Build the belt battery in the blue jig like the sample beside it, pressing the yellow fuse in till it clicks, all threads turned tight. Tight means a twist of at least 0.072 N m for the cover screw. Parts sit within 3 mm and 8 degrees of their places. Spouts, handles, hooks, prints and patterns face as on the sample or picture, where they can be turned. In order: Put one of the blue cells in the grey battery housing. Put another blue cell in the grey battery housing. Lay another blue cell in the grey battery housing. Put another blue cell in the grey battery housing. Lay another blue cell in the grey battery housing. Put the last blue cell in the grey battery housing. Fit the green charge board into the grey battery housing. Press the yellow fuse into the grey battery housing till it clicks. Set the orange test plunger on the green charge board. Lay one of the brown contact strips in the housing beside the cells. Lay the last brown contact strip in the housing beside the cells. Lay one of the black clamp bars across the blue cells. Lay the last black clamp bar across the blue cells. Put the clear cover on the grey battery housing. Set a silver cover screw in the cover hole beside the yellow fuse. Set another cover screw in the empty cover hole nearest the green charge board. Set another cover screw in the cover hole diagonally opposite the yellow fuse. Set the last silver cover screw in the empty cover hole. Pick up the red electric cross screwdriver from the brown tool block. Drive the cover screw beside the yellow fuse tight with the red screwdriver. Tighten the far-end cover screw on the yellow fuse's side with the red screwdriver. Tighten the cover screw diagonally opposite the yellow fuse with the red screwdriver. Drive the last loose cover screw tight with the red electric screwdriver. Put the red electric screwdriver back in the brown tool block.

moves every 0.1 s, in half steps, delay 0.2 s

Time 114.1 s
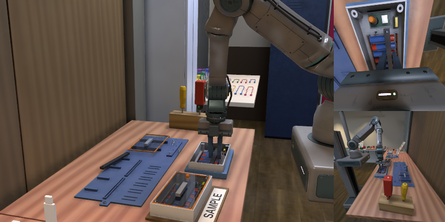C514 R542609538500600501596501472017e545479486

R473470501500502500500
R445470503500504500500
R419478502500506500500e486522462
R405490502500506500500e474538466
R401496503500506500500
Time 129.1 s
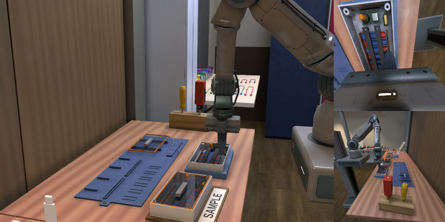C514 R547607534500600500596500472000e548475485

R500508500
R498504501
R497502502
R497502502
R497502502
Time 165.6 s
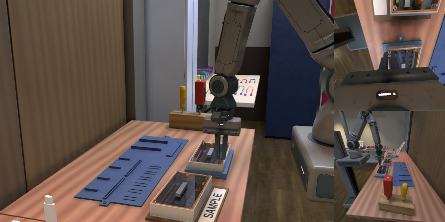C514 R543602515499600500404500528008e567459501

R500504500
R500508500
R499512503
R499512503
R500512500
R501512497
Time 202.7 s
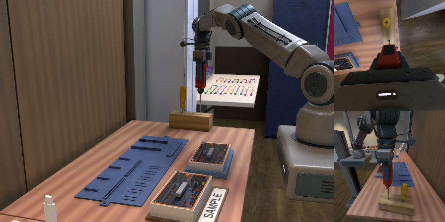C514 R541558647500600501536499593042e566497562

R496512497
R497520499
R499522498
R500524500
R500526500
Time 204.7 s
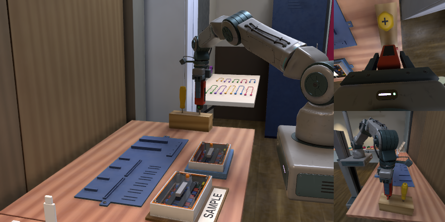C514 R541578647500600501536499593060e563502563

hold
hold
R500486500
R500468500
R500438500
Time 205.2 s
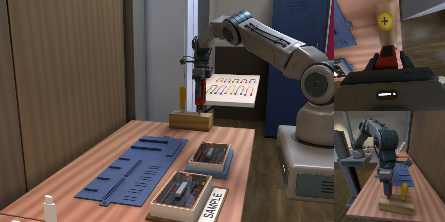C514 R541578647500600501536499593060e563502563

R500414500
R500400500
R500396496498500501500
R499410473e499462478
R500432454e488438454
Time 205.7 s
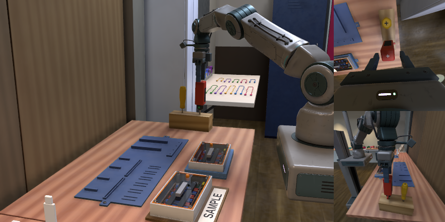C514 R541557647500600501536499593060e566497562

R498458451
R500482463
R501498481
hold
hold
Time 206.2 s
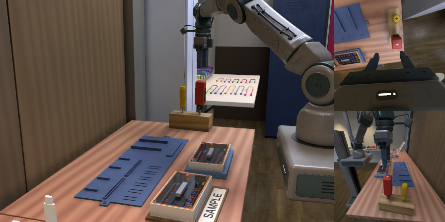C514 R541544637499600500536500593060e565483552

hold
hold
hold
hold
hold
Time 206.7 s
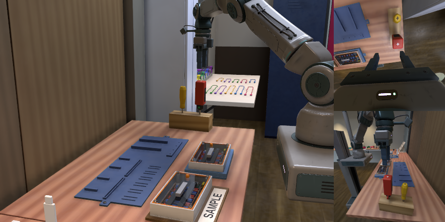C514 R541544637500600500536500593060e565483552

hold
hold
hold
hold
hold
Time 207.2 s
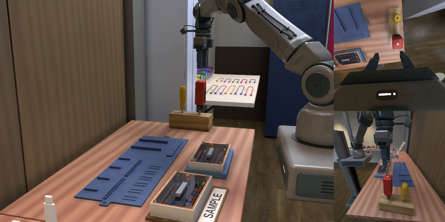C514 R541544637500600500536500593060e565483552

done
